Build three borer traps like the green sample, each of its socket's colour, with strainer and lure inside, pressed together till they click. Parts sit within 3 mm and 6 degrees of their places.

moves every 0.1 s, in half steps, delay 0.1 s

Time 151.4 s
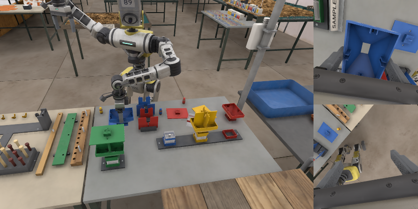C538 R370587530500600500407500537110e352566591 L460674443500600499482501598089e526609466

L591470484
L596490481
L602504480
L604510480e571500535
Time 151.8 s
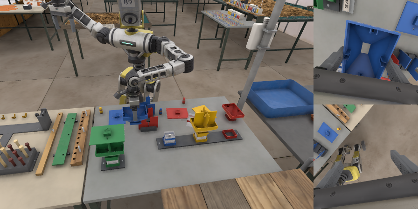C538 R370587530500600500407500537110e352566591 L480669439500600499482500598089e542606471

L607512479
L607510479
L607512479500498500500
L606514478
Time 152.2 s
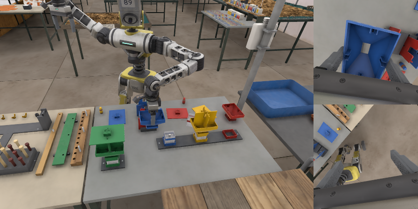C538 R370587530500600500407500537110e352566591 L503671435500600500482500598089e557607479

L599518480
L586524483
L560526488e519504515
L533526493e509500507
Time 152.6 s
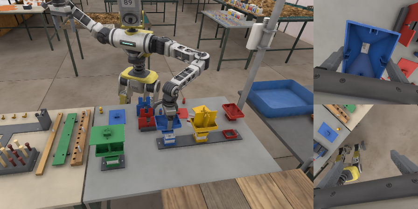C538 R370587530500600500407500537110e352566591 L524676431499600500482500598089e567610487

L514516498
hold
L500500500
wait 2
L498502499
L500506497
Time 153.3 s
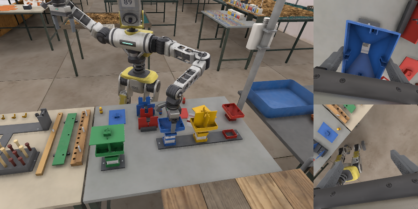C538 R370587530500600500407500537110e352566591 L526679430500600500482500598089e568610488

L500510497
L498514499
L500518500
L500518500
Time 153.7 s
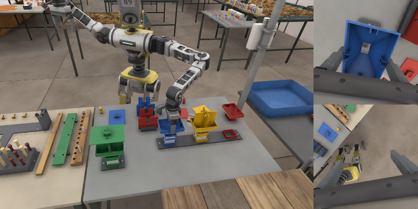C538 R370587530500600500407500537110e352566591 L526681430500600500482500598089e567610487

L500516500
L500516500
L500522500
L500528500
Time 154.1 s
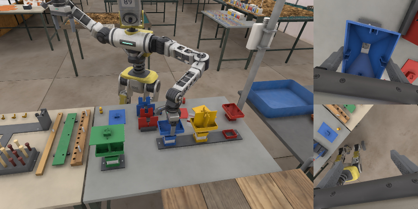C538 R370587531500600500407500537110e352566591 L526683429500600500482500598089e567611487

L500536500
L502542501
hold
hold
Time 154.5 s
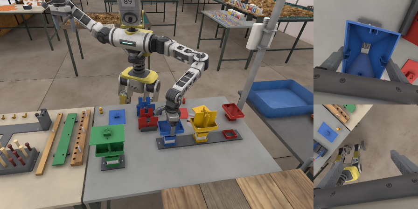C538 R370587531500600499407500537110e351566591 L526684430500600500482500598089e566611486

L502530501
L502520501
L502510501
L500500500
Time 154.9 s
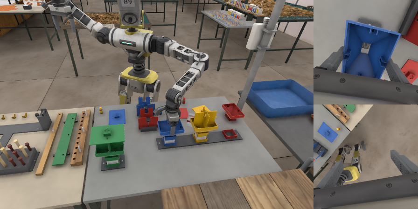C538 R370588531500600500407500537110e351566592 L526684430500600500482500598089e566611487

L500498500
hold
hold
L500498500500500500515
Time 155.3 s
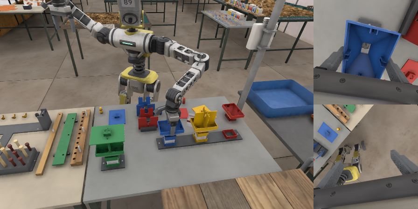C538 R370587530500600500407500537110e352566591 L526684430500600500482500598089e567611487

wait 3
L500500500
hold
L500498500
hold
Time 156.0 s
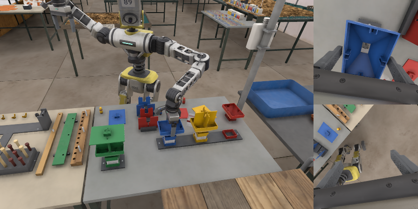C538 R370587530500600500407500537110e352566591 L526683430500600500482500598104e567611487

L500492500
L500474500
L496454502
L480450510
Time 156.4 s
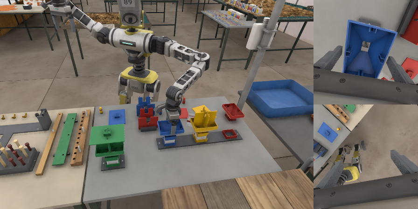C538 R370587530500600500407500537110e352566591 L526679430500600500482500598104e567611487

L461458521500498500500
L437470535500494500500e489486491
L417484545501492498500e484484485
L405494551500492500500
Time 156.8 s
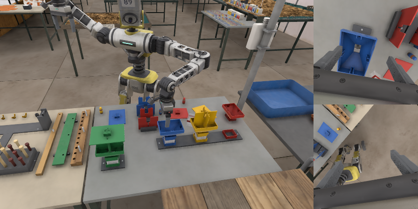C538 R370587530500600500407500537110e352566591 L516671435500600500479500598104e567608487

L403502554500490500500
L403508554502490501500
L401512552502492501500
L401516552502492501500
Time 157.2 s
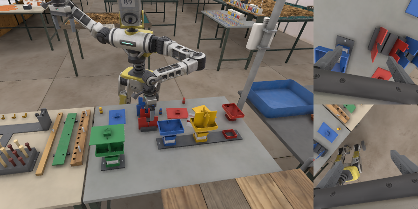C538 R370587530500600500407500537110e352566591 L495671447500600500472500596104e560607481

L404518552500490500500e438498462
L404520552500490500500
L404520552500492500500
L403520554502492501500
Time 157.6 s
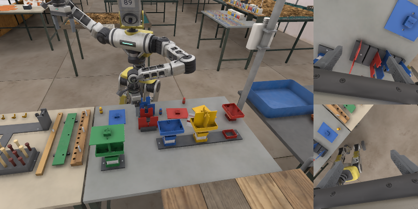C538 R370587530500600500407500537110e352566591 L473676459500600500466500594104e545608472

L404520552502490501500
L404520552500490500500e408510479
L404520552499492502500e400510486
L404520552499492502500e401516494
